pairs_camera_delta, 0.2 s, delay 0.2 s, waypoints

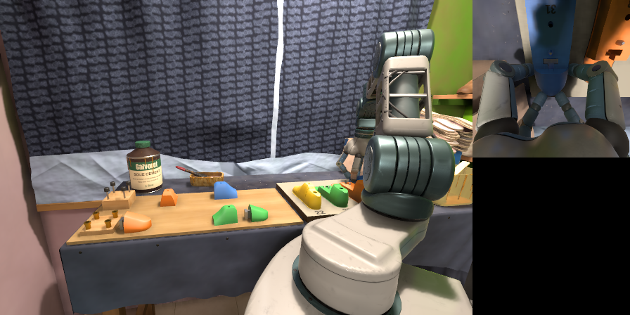R 458 77 830, -1 95 30, -81 -19 55, 55, tips 0 -50 157, 50 0 158, 0 24 151, -25 0 151. Base. Camera 324, 1 -97 -25

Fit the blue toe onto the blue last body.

position x=+0 y=-15 z=-4 rotation rx=+0.3 ry=+0.0 rz=+0.1 grip=+3 thumb thumb_x=+0 thumb_y=-2 thumb_z=+0 index index_x=+2 index_y=+0 index_z=+0 middle middle_x=+0 middle_y=+2 middle_z=+0 ring ring_x=-1 ring_y=+0 ring_z=+0 | base forward=+1 left=+0 turn_left=+0.0
